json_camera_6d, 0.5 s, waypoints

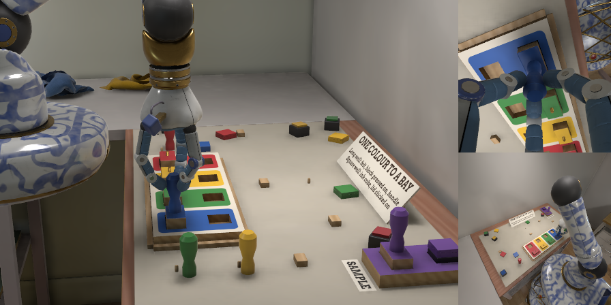R -84 41 1096, 1 94 34, -73 -23 64, 23, tips 0 -19 146, 17 9 147, -18 10 146. Base. Camera 507, 0 -94 -33
{"arm": {"position": [-0.084, 0.041, 1.096], "rotation": [-0.682, 0.254, -0.686, -0.731, -0.228, 0.643], "gripper": 0.023, "thumb": [0.000, -0.019, 0.146], "index": [0.017, 0.009, 0.147], "middle": [-0.018, 0.010, 0.146]}, "base": [0.000, 0.000, 0.000]}

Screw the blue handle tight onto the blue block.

{"arm": {"position": [-0.084, 0.041, 1.096], "rotation": [0.133, 0.338, -0.932, -0.991, 0.056, -0.121], "gripper": 0.038, "thumb": [0.000, -0.027, 0.146], "index": [0.023, 0.013, 0.147], "middle": [-0.023, 0.014, 0.146]}, "base": [0.000, 0.000, 0.000]}
